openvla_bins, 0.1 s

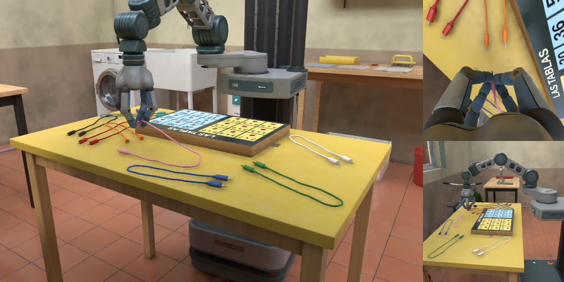R -214 -57 1047, 0 96 29, 94 10 -33, 14, tips 0 -14 155, 9 0 153, 0 18 157, -18 0 157. Base. Camera 349, -1 -95 -31

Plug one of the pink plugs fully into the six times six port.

144 124 133 122 146 137 0 128 129 127 127 128 128 128 127 128 129 128 127 128 128 128
